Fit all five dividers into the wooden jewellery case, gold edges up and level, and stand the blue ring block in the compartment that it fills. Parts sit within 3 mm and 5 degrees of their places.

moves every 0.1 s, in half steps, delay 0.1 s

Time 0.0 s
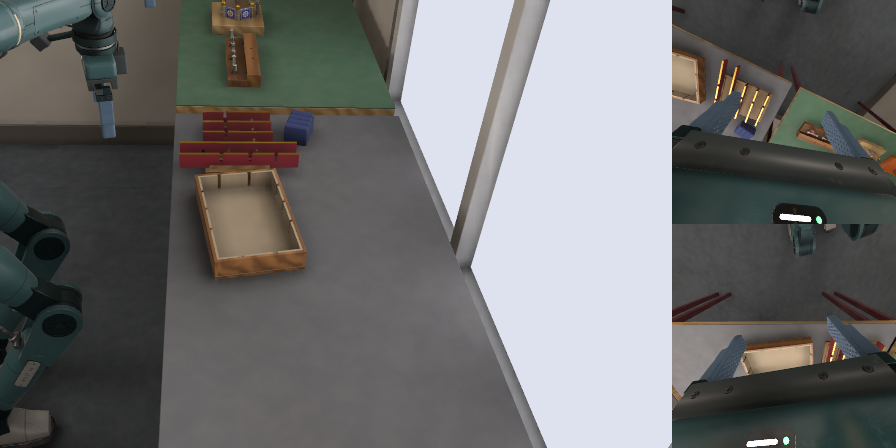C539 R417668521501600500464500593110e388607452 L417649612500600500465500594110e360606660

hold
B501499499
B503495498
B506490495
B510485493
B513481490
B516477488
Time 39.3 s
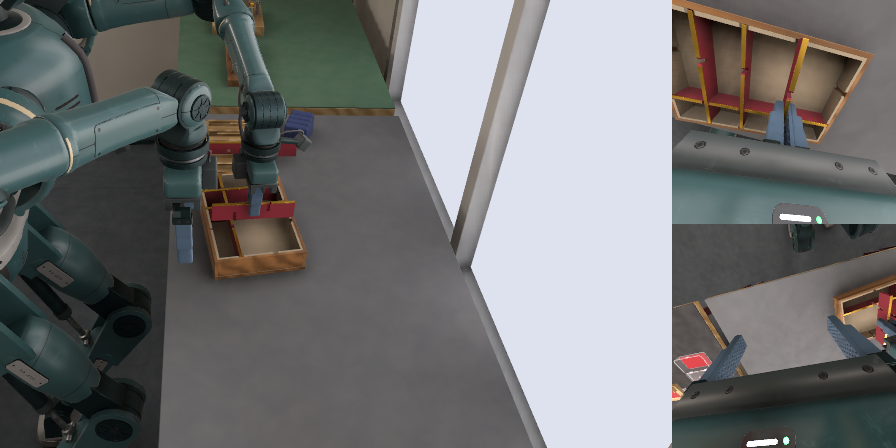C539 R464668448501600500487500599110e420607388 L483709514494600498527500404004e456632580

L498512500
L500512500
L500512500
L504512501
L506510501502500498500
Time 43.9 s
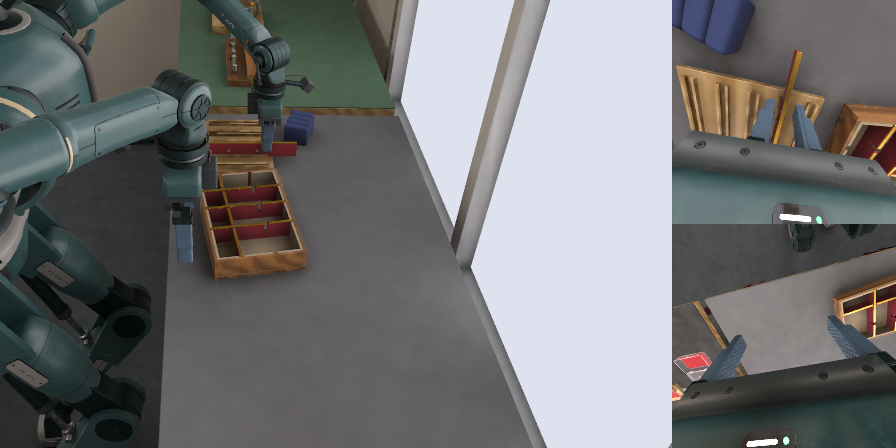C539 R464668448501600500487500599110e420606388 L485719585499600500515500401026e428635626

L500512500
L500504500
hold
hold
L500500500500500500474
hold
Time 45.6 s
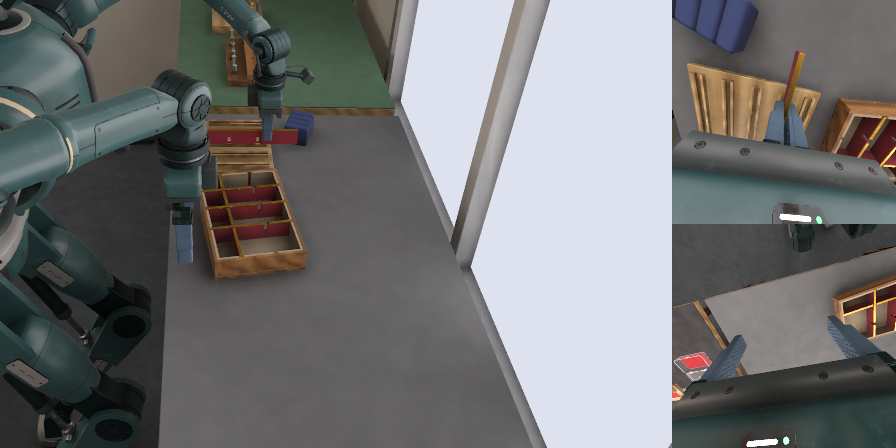C539 R464668448501600500487500599110e420606388 L485711585500600500514500401004e427632626

L507476424500542502500
L509490399500556502500e557488447
L510498383500566502500e566490431
L513500373500570502500e569494421
L512500369500572502500
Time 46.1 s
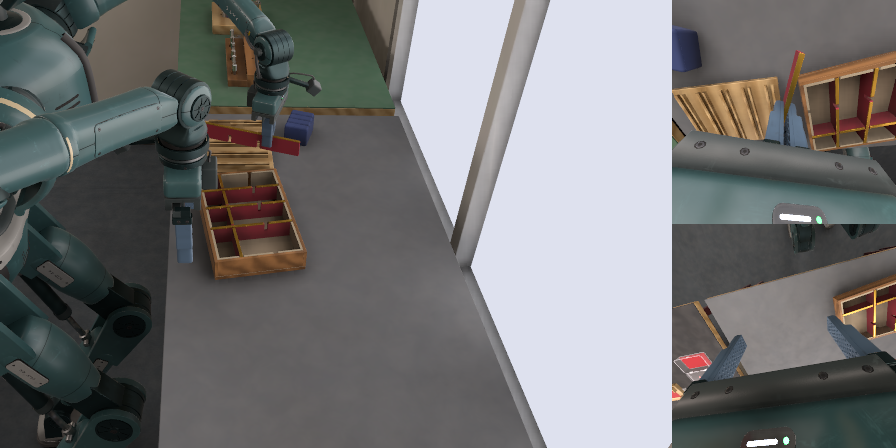C539 R464669448501600500487500599110e420607388 L486705564498600501474501404004e437629616

L510500369500572502500
L510500371500572502500
L511500373500572502500
L511498377500570502500
L510502393500560500500
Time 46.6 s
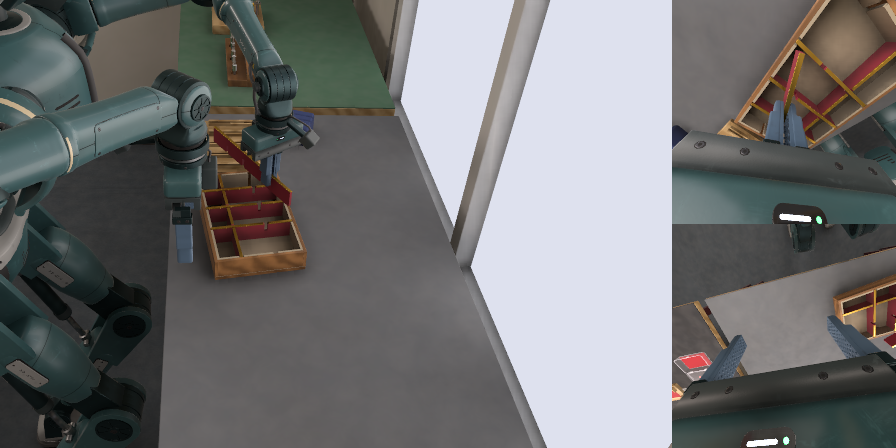C539 R464668448501600500487500599110e420607388 L489705530498600504420500440004e453631591

L507506416500546500500
L506514446500530500500
L504518473500516500500
L503518491
L500514498
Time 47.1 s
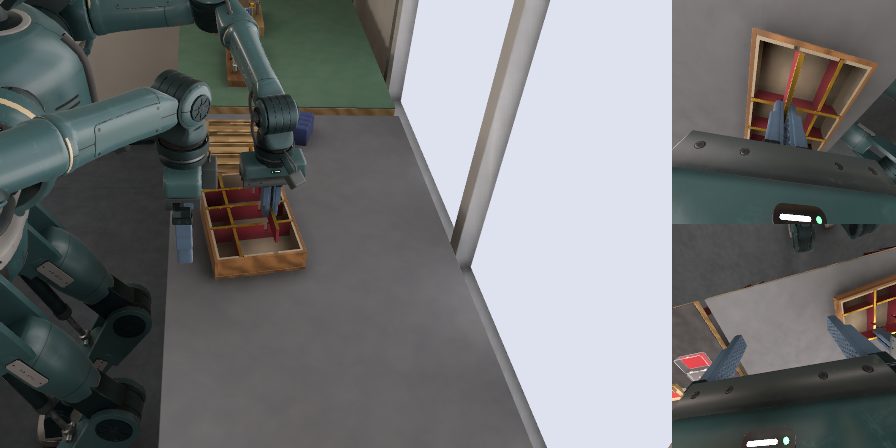C539 R464668448501600500487500599110e420607388 L491708511498600505404500473004e458635573

L500508500
hold
hold
hold
L498510502502500498500
L498518502
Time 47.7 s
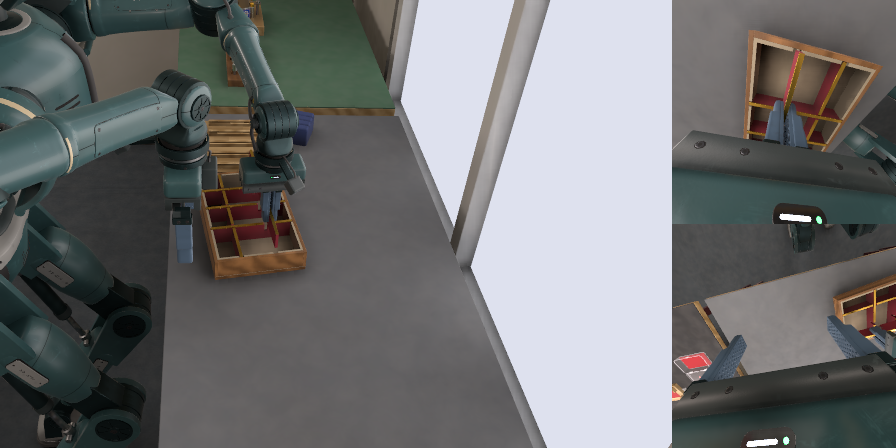C539 R464668448501600500487500599110e420607388 L491710511498600505404500473004e458636573

L498520502
L500514500
L502510498
L501508494
L501510496496500499500
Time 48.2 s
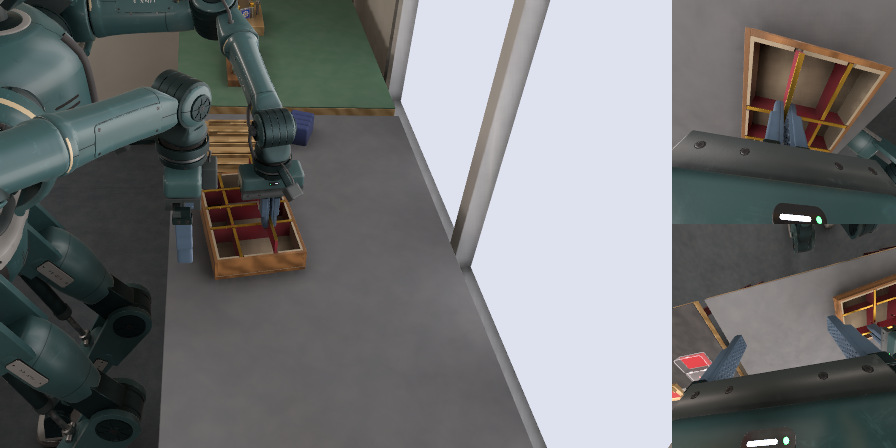C539 R464668448501600500487500599110e420607388 L490714511499600506404501473004e458638573

L500514498494500499500
L500520500494500499500
L500524500496500499500e499504506
L498526500
L500524502
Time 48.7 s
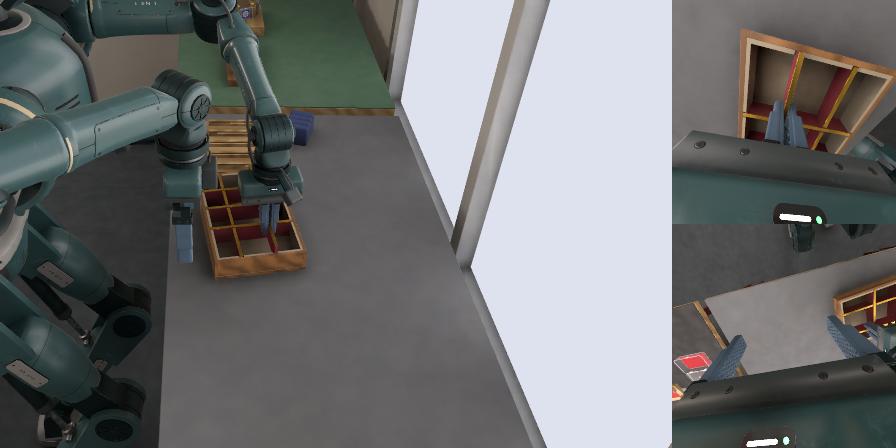C539 R464668449501600500487500599110e420607388 L490718511500600502404501473004e458640574

L500520502
L500516502
hold
hold
hold
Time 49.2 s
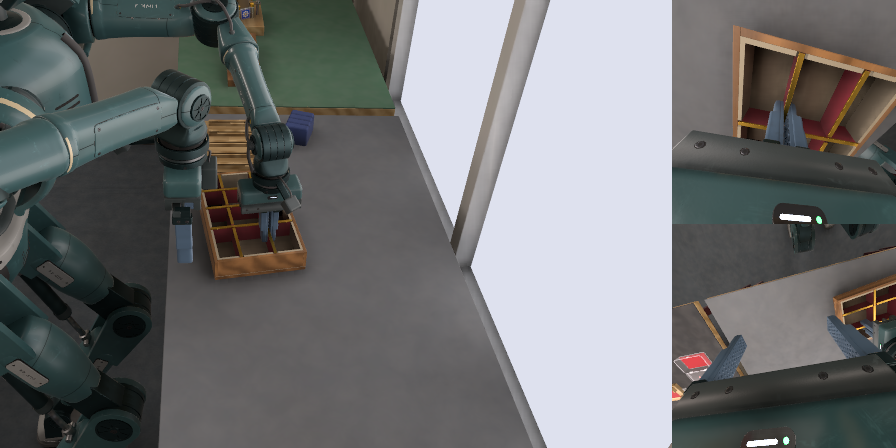C539 R464668448501600500487500599110e420607388 L491722511501600501404501473004e458642574

L500502500500500500540
L500498500500500500540
L500490500500500500540
L500476500500500500540
L500456502500500500540
L501440506500500500540
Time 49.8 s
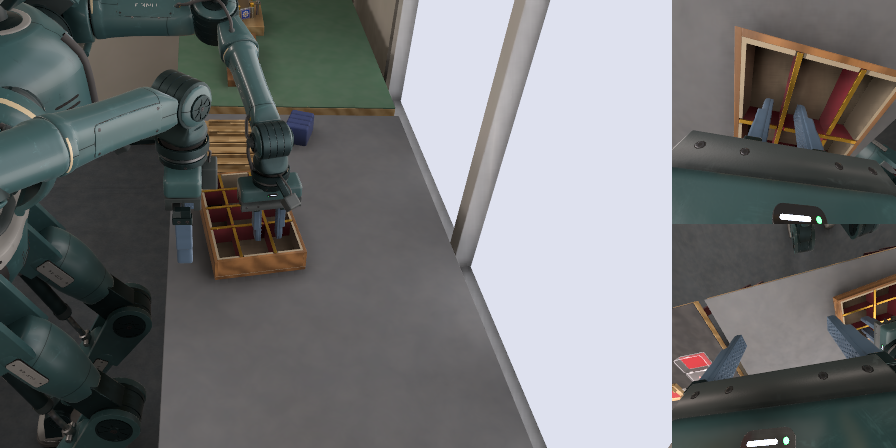C539 R464668448501600500487500599110e420607388 L490720511501600501404501473034e458641574

L502440524500504500533
L503452548500506502500
L508472580500510502500
L512490603500514500500
L513500621500516500500
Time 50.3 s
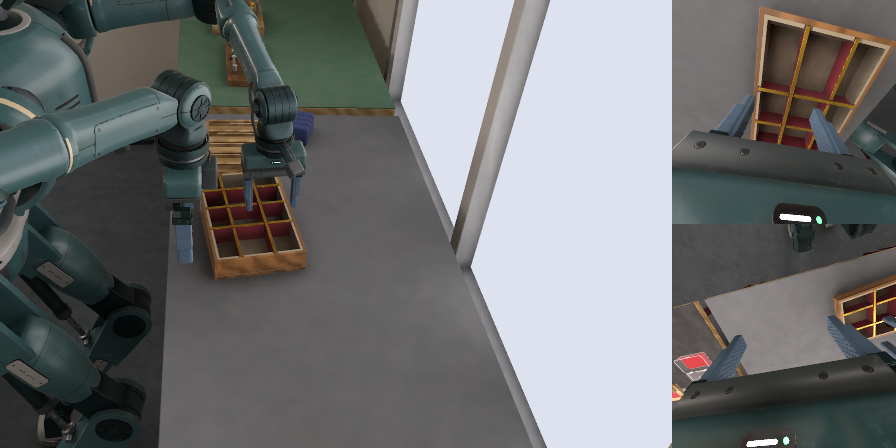C539 R464668448501600500487500599110e420607388 L491707521501600501403501477076e456634584

L514500627500516500500
L514500629500516500500
L514500629500516502500
L512502632500518502500e452500570
L514502631500518500500
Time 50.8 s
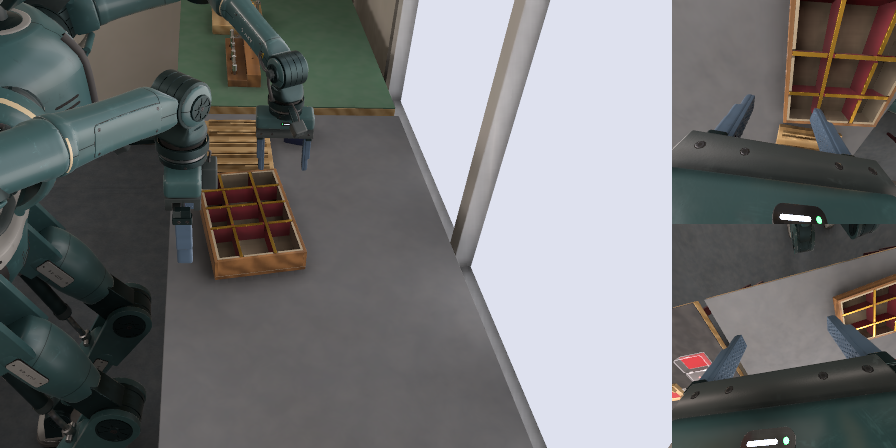C539 R464668448501600500487500599110e420607388 L495707553501600500400501491076e446635607

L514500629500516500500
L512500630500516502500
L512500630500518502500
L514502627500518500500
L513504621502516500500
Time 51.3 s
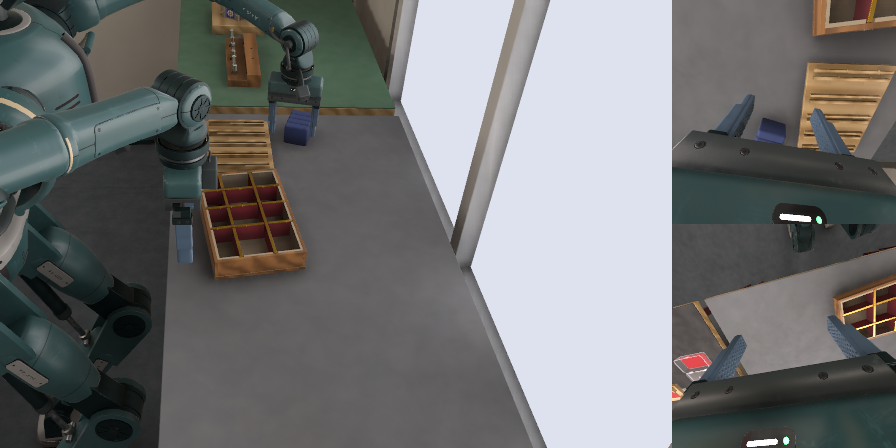C539 R464668448501600500487500599110e420607388 L499707587500600500400500507076e433637622

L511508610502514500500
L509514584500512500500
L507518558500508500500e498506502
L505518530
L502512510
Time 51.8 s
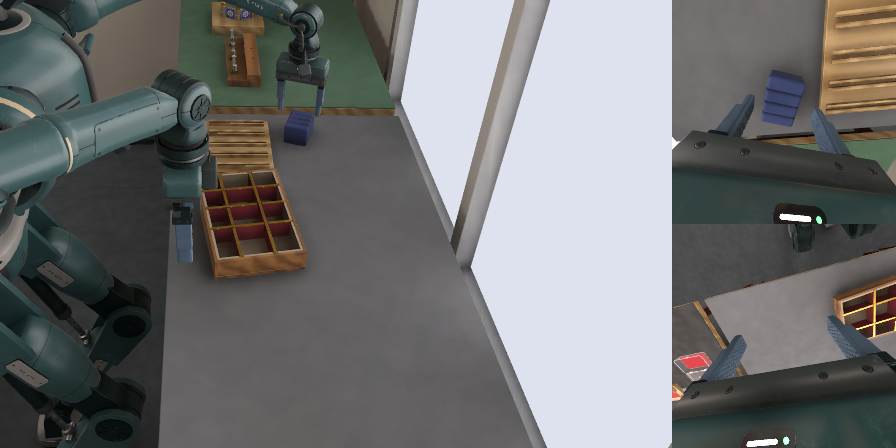C539 R464668449501600500487500599110e420607388 L501710612500600499402500518076e429640626

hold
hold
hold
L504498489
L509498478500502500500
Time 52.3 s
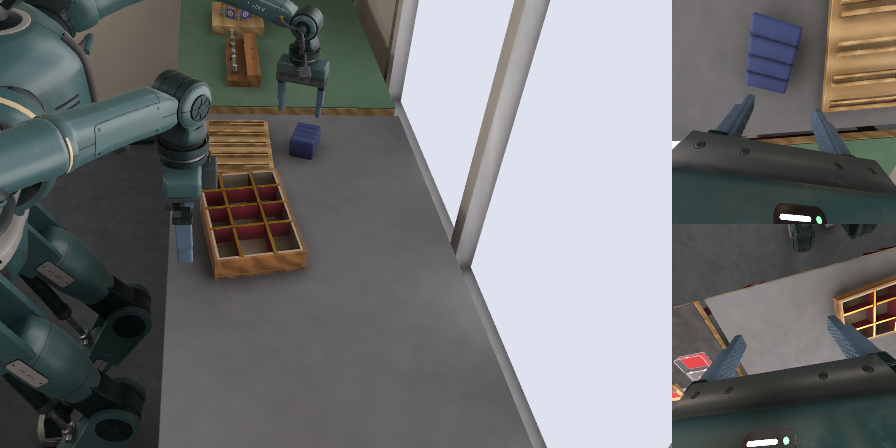C539 R464668448501600500487500599110e420606388 L502712613500600500402500519076e429640626

L514498459500504498500
L516498449
L515496453500502498500
L511498468500502500500
L506498485
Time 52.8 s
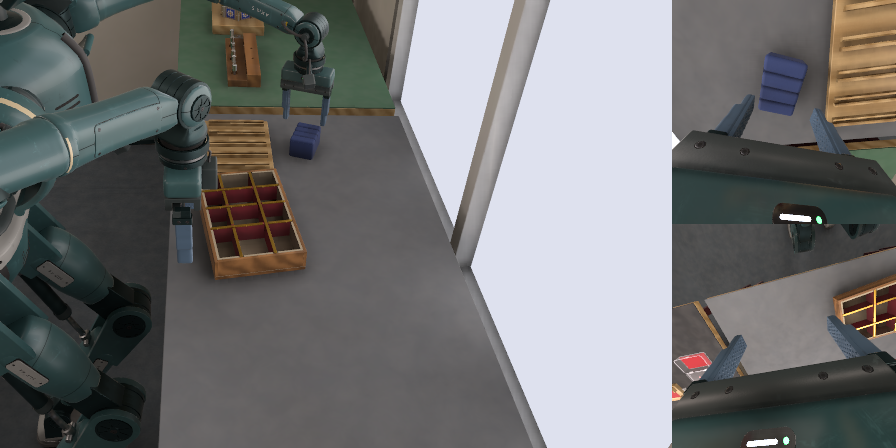C539 R464669448501600500487500599110e420606388 L505711603501600500402501521076e433640622

L501500494
hold
hold
L503502493
L506504485
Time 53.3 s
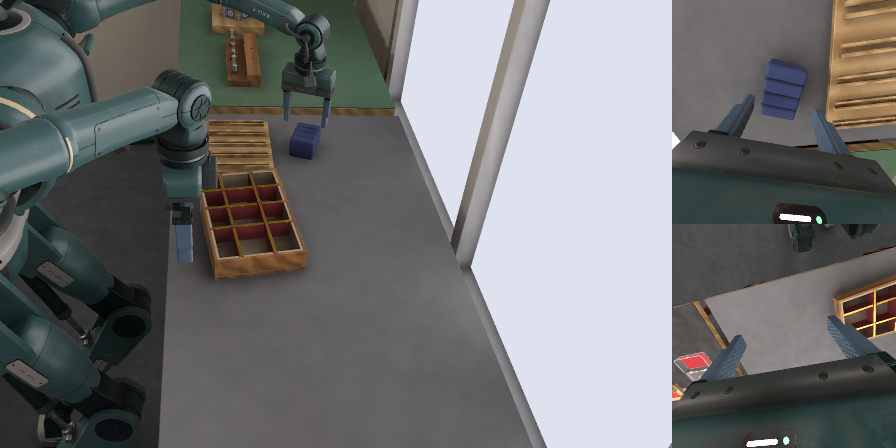C539 R464668448501600500487500599110e420606388 L505711602501600500402501521076e434640621

L504510487
L501518496
L500528500
L500532500
L500528498
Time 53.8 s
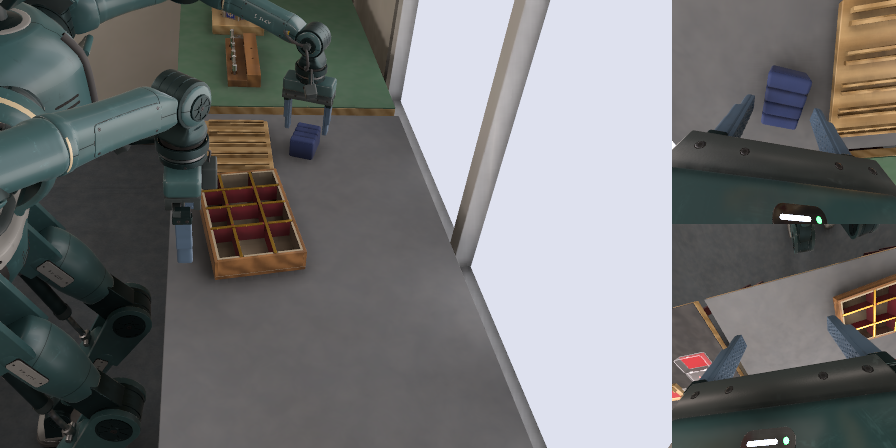C539 R464668448501600500487500599110e420606388 L506715600501600500402501521076e436642620

L500518500
L500510500
hold
hold
hold
L500498500500500500460
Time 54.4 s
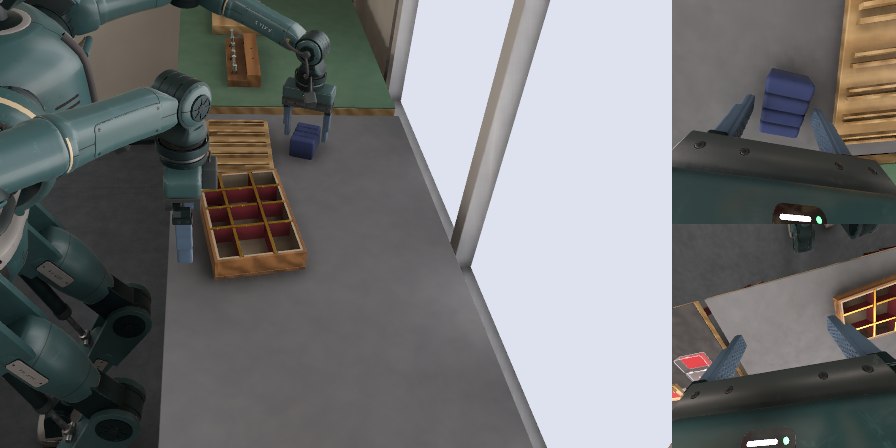C539 R464668448501600500487500599110e420606388 L506719600501600500402501521076e436644620

L500498500500500500460
L500500500500500500460
L500500500500500500460
L500500500500500500460
L500500500500500500490
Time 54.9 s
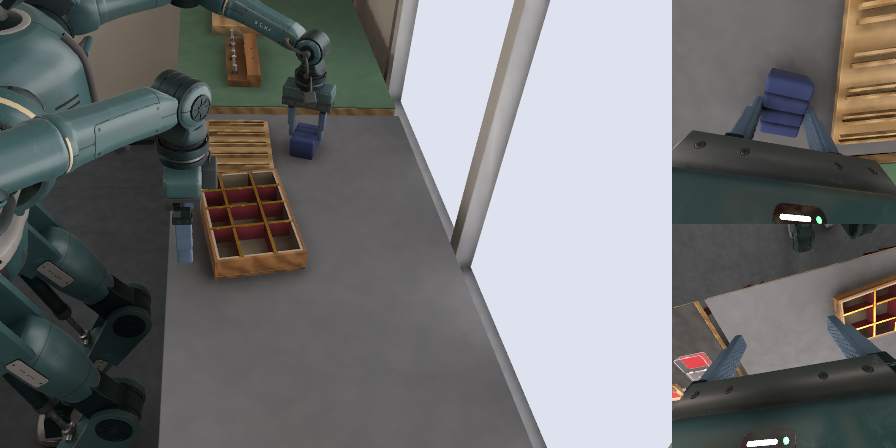C539 R464668448501600500487500599110e420606388 L506719600501600500402501521055e436644620

L500494500500500500490
L500484500500500500490
L500464500
L498444500
L499434496
L499438492500498500500
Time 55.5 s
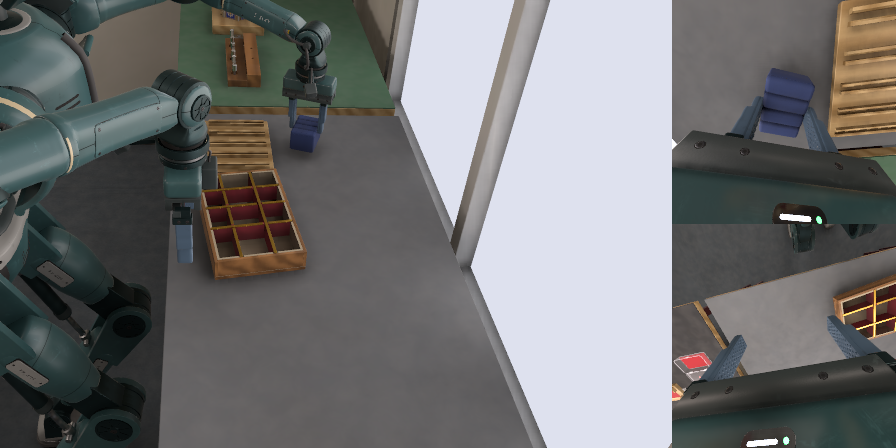C539 R464668448501600500487500599110e420606388 L506712600501600500402501521054e435641621

L494454477500496502500e499472496
L489474453500492502500e505476491
L484490424500490500500
L480498396500486500500
L475498378500482500500
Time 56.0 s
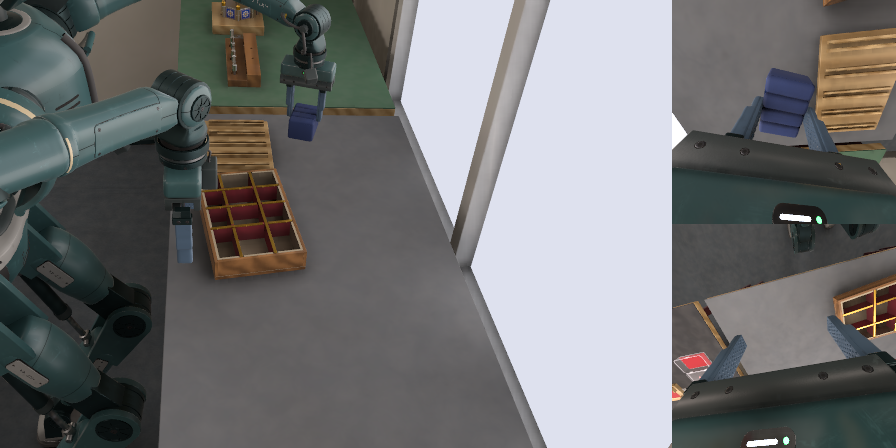C539 R464669448501600500487500599110e420607388 L504702590500600500401500516054e435635619

L474500370500482500500
L472500369500482500500
L472500369498480500500e540482443
L472498369498480500500e541486437
L472498369500480500500e542490429
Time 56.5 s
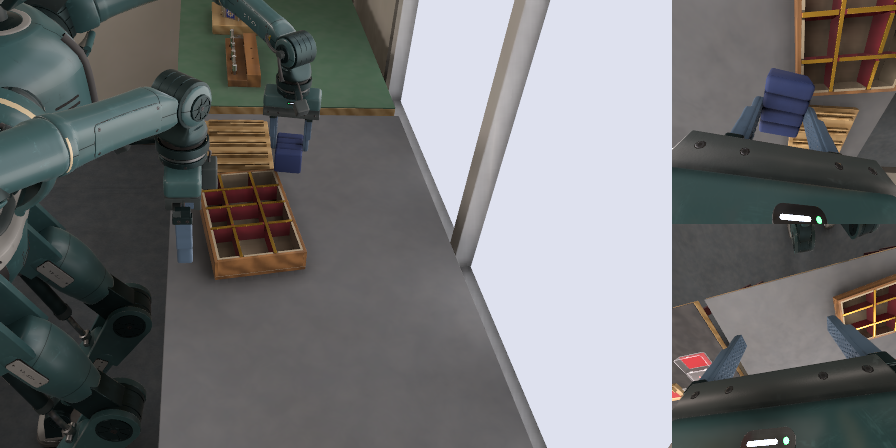C539 R464668448501600500487500599110e420607388 L497702557501600500400501500054e444632609

L472500369500480500500e541496423
L474500368498480500500e538494415
L474500370498482500500e533494410
L472500373500482500500
L477498388500484500500
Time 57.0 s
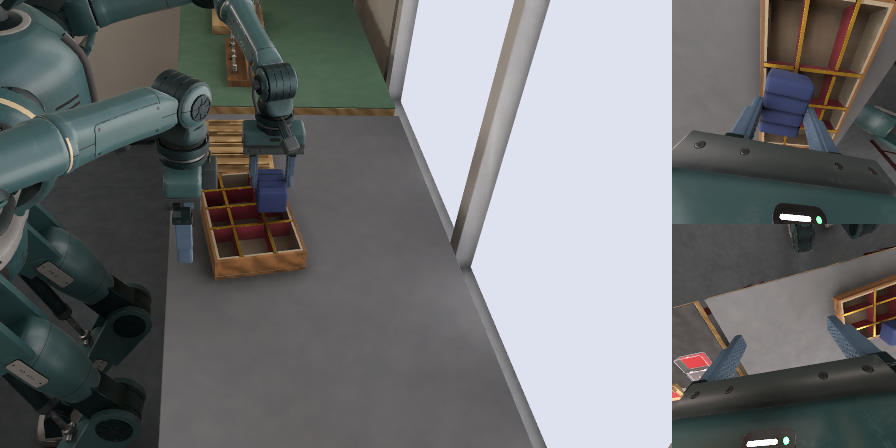C539 R464669448501600500487500599110e420607388 L489702523500600500402500483054e454630587

L480500412498486500500
L487504443
L493510471500496500500
L498512490
L500512500
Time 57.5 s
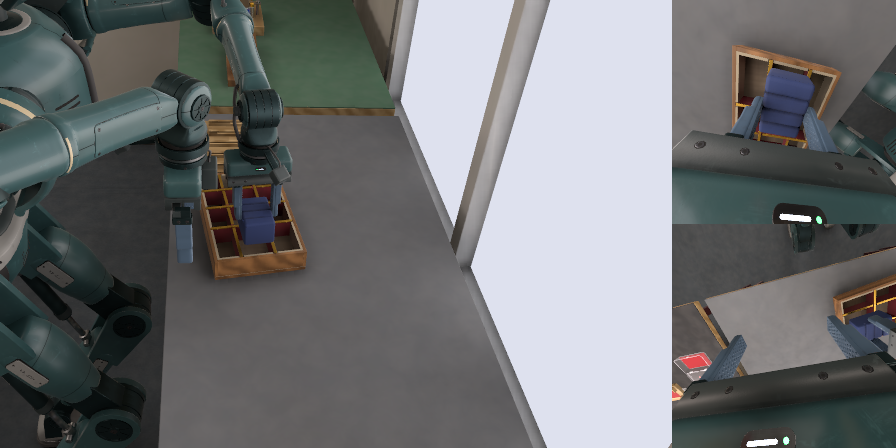C539 R464668448501600500487500599110e420607388 L485703503500600500404500473054e457631571

L500508500
L500504500
hold
hold
hold
L498504502500500498500
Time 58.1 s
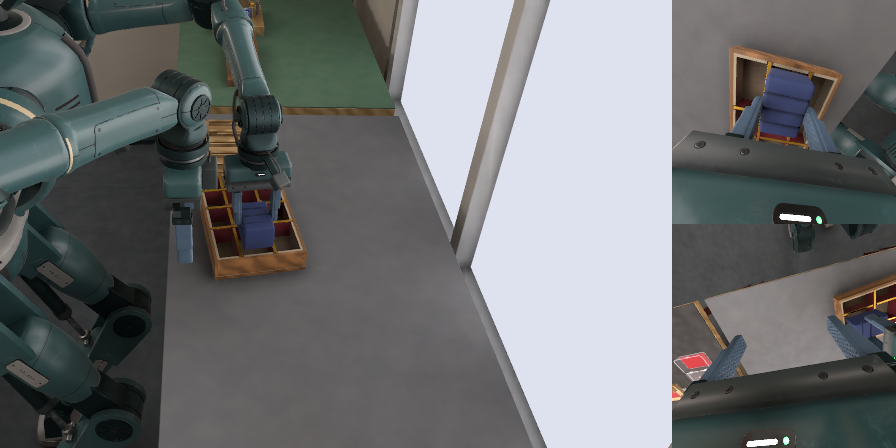C539 R464668448501600500487500599110e420607388 L485705503500600500404500473054e458632571

L498508502
L498510502
L500510500
L500514500
L500516500
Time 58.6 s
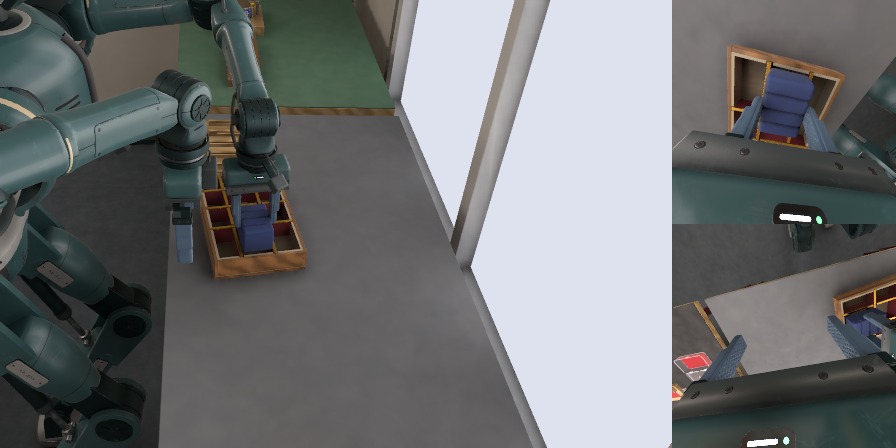C539 R464668448501600500487500599110e420607388 L484707503501600500404501473054e458632571

L500522500
L500528500
L500532500
L500530500
L500524500
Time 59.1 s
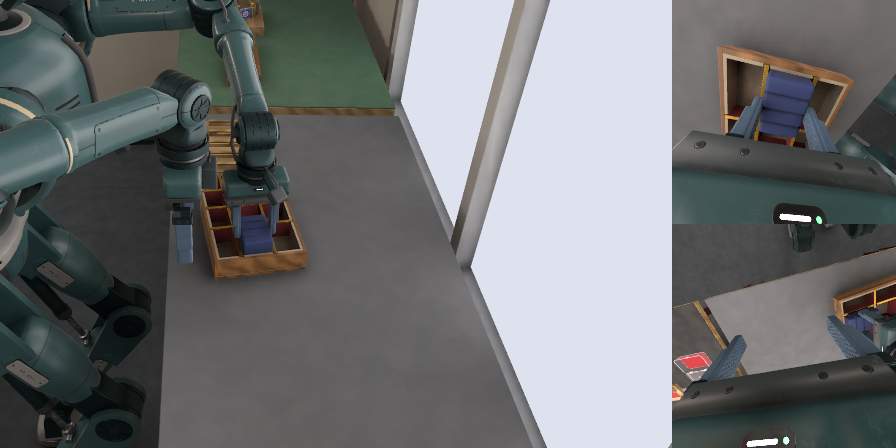C539 R464668448501600500487500599110e420607388 L484713503501600500404501473054e458636570

L500518500
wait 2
L500502500
hold
L500502500500500500522
hold
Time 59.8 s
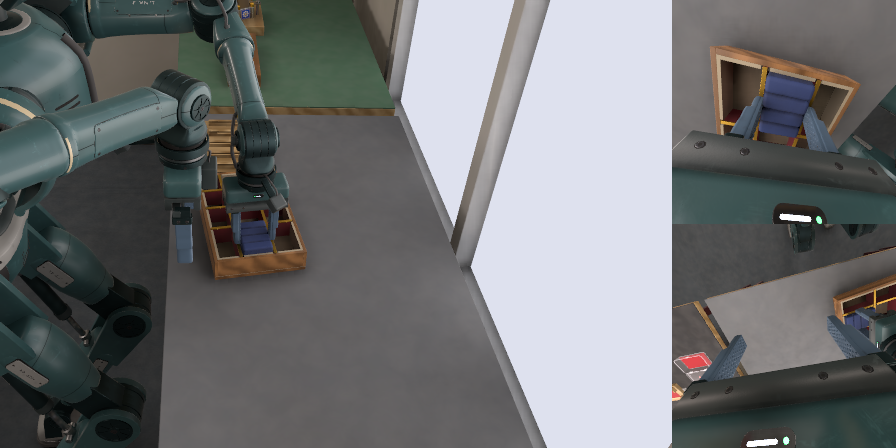C539 R464668448501600500487500599110e420607388 L484716503501600500404501473054e459638570

L500498500
L500490500
L500478498
L496458499
L492440499
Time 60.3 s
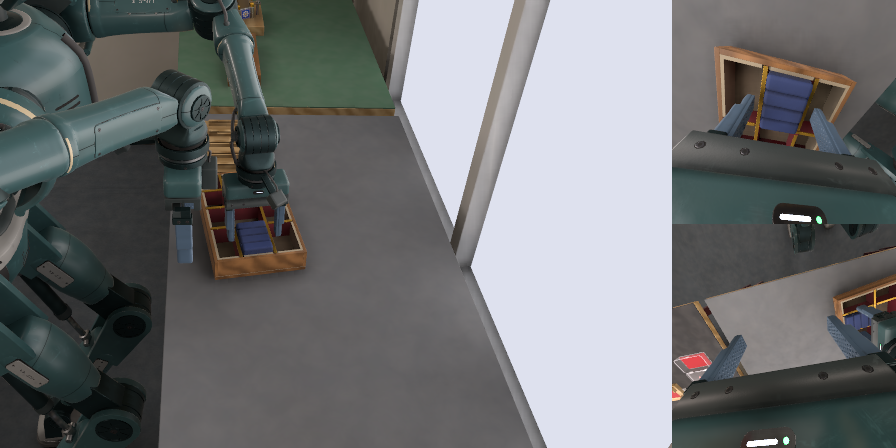C539 R464668448501600500487500599110e420607388 L484713503501600500404501473076e458637570

L484426498
L473422496
L465420495
L463426496e485450508
L469444497
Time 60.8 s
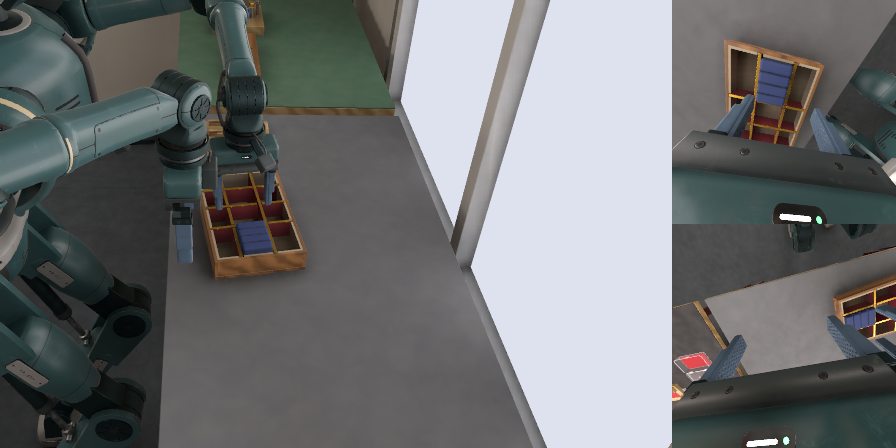C539 R464668448501600500487500599110e420607388 L478694503501600500404501473076e456626573

L481466497
L491484497
hold
L500500500
hold
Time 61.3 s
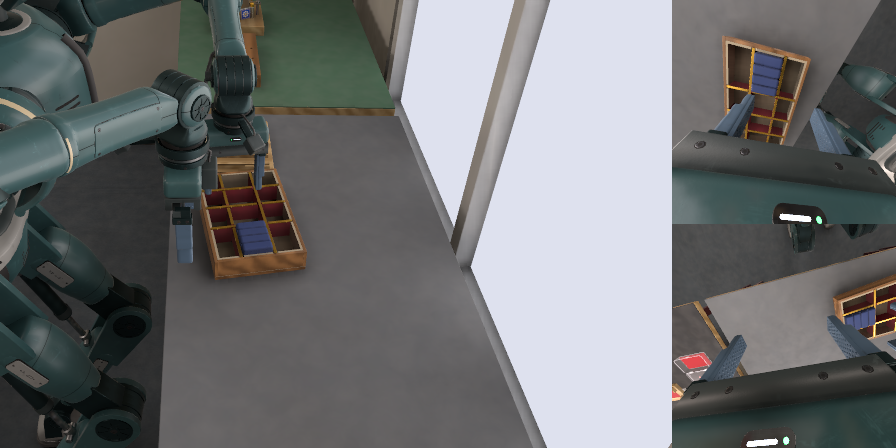C539 R464668448501600500487500599110e419607388 L474687502501600500404501473076e454620573

hold
hold
hold
hold
hold
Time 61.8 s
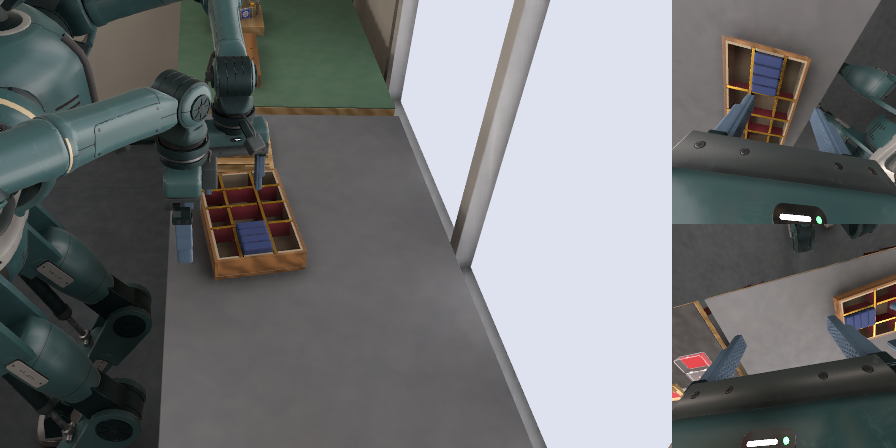C539 R464668448501600500487500599110e419607388 L474688502501600500404501473076e454621574

hold
hold
hold
hold
hold
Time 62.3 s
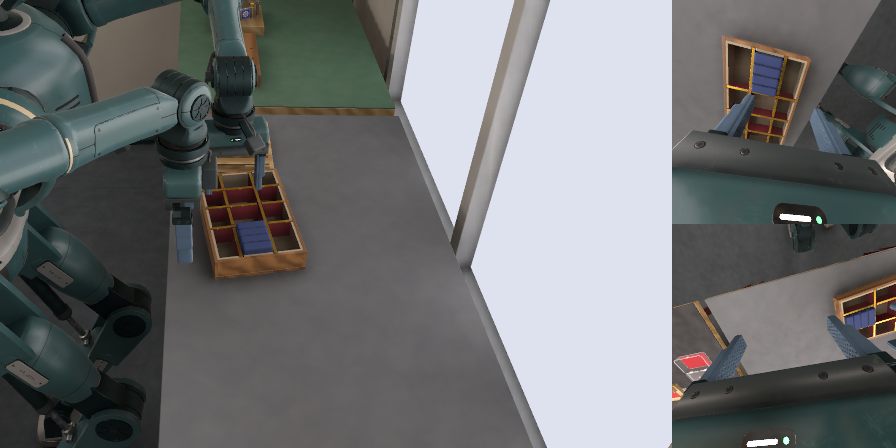C539 R464668448501600500487500599110e419607388 L474688502501600500404501473076e454621574

done
